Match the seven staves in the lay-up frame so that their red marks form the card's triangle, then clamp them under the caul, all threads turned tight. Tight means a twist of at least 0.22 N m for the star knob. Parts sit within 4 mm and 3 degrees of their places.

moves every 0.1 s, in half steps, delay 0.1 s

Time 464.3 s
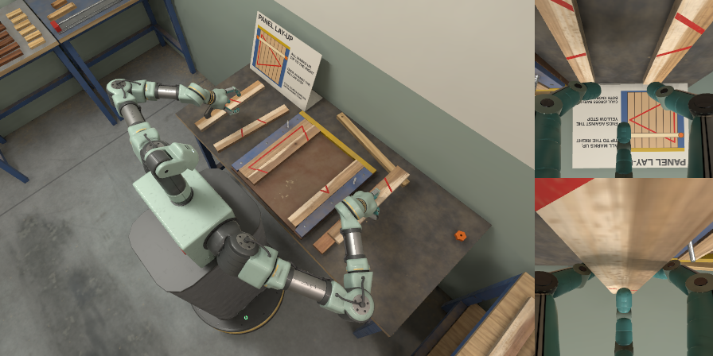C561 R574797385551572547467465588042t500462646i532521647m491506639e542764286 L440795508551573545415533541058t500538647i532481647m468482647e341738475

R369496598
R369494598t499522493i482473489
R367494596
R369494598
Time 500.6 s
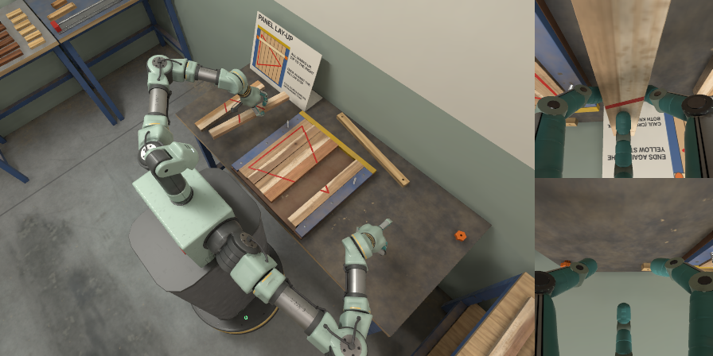C561 R578794351551574545470466589067t500458647i536521647m464521647e530742256 L470798502534591522414521547035t500530647i525483646m486491643e382724488

hold
B500496500
B500484500
B500470500
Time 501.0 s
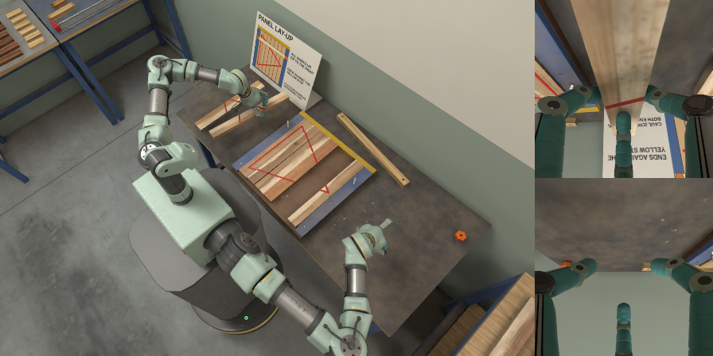C561 R578794350551574545470466589067t500458647i536521647m464521647e530742256 L470798502534591522414521547035t500530646i525483646m486491643e382724488

B500461500
B500462500
B500473500
hold
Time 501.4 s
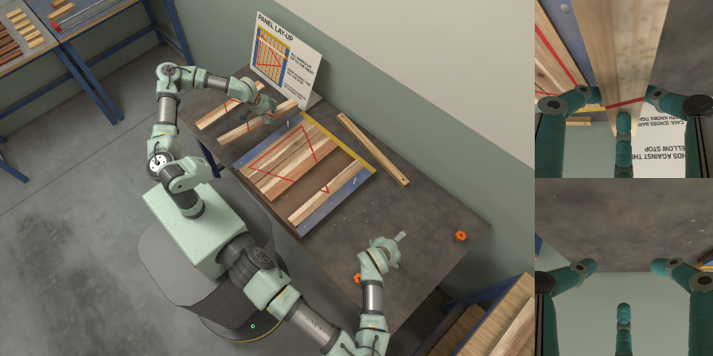C561 R590796336550574545471465589067t500458647i536521647m464521647e541741244 L482797488534591523414520548036t500530646i525483646m485491644e393724476

hold
hold
hold
hold
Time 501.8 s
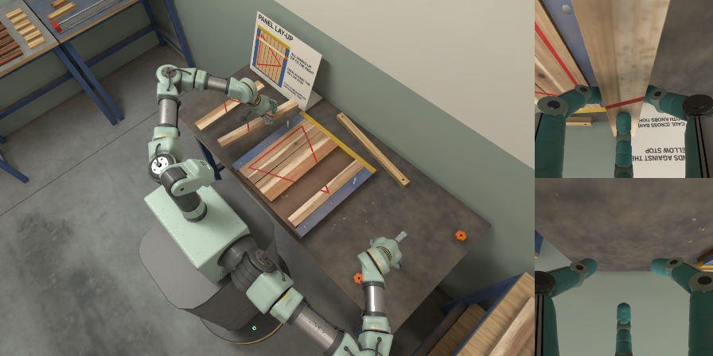C561 R587793340551573545470466589067t500458647i536521647m464521647e541742244 L479799492535591521414521547036t500530646i525483646m485491644e392725476

hold
hold
hold
hold
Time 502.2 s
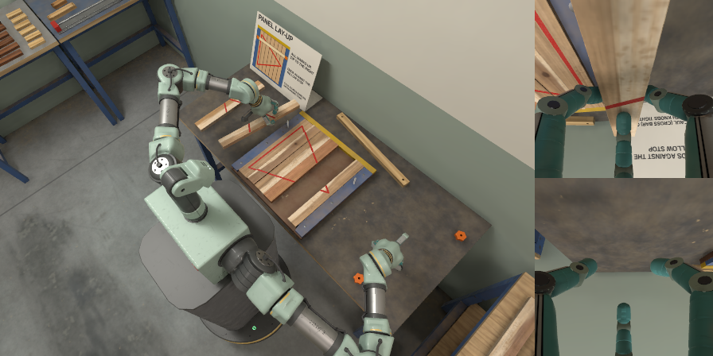C561 R589795337551574545471466589067t500458647i536521647m464521647e541741244 L482798489534591522414520548036t500530646i525483646m485491644e393724476

hold
hold
hold
R500498497
